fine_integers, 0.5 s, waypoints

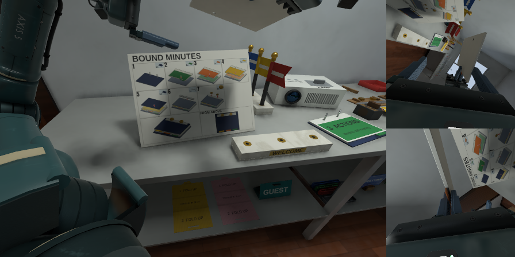R 475 255 402, 22 95 -21, -40 -11 -91, 6. L 364 359 364, 85 -40 -33, 41 12 91, 110. Base. Head 43 34. Camera 94 61 352, 60 57 -56, 69 -73 0
47511,25528,40232,-17072,5306,1093,560,36358,35918,36426,14825,12698,5692,10977,0,0,0,7553,5924

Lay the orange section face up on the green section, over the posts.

47512,25535,40259,-17045,5286,1084,0,36370,35928,36414,14833,12700,5690,10977,6242,-8027,1900,7536,5925
